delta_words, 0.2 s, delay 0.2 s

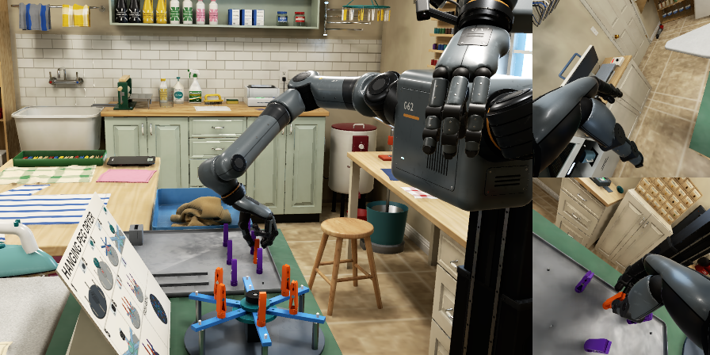R -14 541 1466, 1 100 1, 99 -1 13, 16, tips 17 33 122, 25 65 124, 6 65 124, -13 40 66. L 228 125 719, 1 100 0, 47 0 88, 96, tips 17 13 122, 29 -106 123, 6 -107 125, -18 -107 121. Base. Camera 605, 0 24 97, 100 -2 0

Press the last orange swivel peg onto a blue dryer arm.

R left 1 down 5 tipaway 0 close 11t501509498i500494499m500493498r500500497 L right 0 B500500500
